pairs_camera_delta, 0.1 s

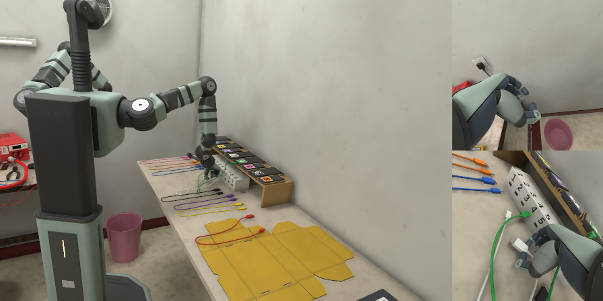R -79 143 1462, -18 90 40, 65 -20 73, 6, tips 15 25 91, 16 50 92, 6 37 56, -8 35 49. L -640 -174 1680, 25 71 66, 78 27 -57, 11, tips 15 -23 90, 14 -56 91, 6 -36 62, -8 -34 55. Base. Camera 647, 8 -94 -33

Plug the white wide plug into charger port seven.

R: position x=-2 y=-1 z=-1 rotation rx=-0.6 ry=+5.5 rz=+1.8 grip=-6 thumb thumb_x=+0 thumb_y=+6 thumb_z=-3 index index_x=+0 index_y=-6 index_z=-3 middle middle_x=+0 middle_y=+0 middle_z=+0 ring ring_x=+0 ring_y=+0 ring_z=+0 | L: position x=+0 y=+0 z=+0 rotation rx=+0.0 ry=+0.0 rz=-0.1 grip=+1 thumb thumb_x=+0 thumb_y=+1 thumb_z=+0 index index_x=+0 index_y=+1 index_z=+0 middle middle_x=+0 middle_y=+0 middle_z=+0 ring ring_x=+0 ring_y=+0 ring_z=+0 | base forward=+0 left=+0 turn_left=+0.0
